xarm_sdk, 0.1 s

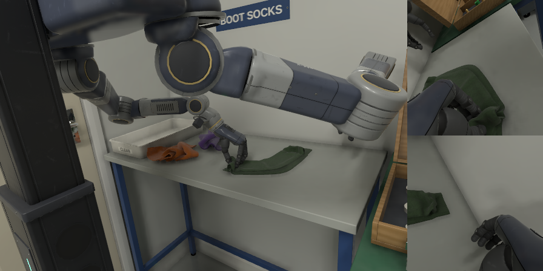R 640 -319 97, 0 1 -100, 82 57 1, 50, tips 15 14 125, 21 80 125, 4 79 125, -13 80 121, -28 82 109. L 438 -30 18, 0 0 -100, -39 92 0, 4, tips 15 -31 125, 21 -51 126, 4 -50 126, -12 -47 122, -28 -49 110. Base. Camera -247 -522 384, 71 64 -29, 64 -76 -11
right.set_servo_cartesian([640.4, -319.4, 97.0, 179.7, -0.2, 125.1])
right.set_gripper_position(444)
right.move_thumb(15.4, 14.2, 124.6)
right.move_index(21.0, 79.5, 125.4)
right.move_middle(3.9, 79.2, 125.0)
right.move_ring(-12.7, 80.3, 121.3)
right.move_little(-27.5, 81.7, 109.1)
left.set_servo_cartesian([438.5, -30.0, 18.1, -179.9, 0.0, -157.0])
left.set_gripper_position(39)
left.move_thumb(14.5, -31.2, 125.5)
left.move_index(21.4, -50.7, 125.6)
left.move_middle(3.9, -50.5, 125.6)
left.move_ring(-12.2, -47.2, 121.8)
left.move_little(-28.0, -49.5, 109.7)
base.move(0.0, 0.0, 0.0)

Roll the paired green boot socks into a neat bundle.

right.set_servo_cartesian([640.4, -319.0, 97.2, 179.7, -0.2, 125.1])
right.move_thumb(15.2, 13.5, 124.4)
right.move_index(20.6, 79.8, 125.5)
right.move_little(-27.4, 81.5, 109.3)
left.set_servo_cartesian([440.3, -35.0, 30.5, -180.0, -0.1, -157.0])
left.set_gripper_position(0)
left.move_thumb(16.5, -56.2, 118.5)
left.move_index(20.4, -41.7, 122.6)
left.move_middle(3.9, -47.4, 123.6)
left.move_ring(-12.2, -46.5, 121.7)
left.move_little(-27.9, -49.3, 109.7)
base.move(-0.2, 0.0, 0.0)
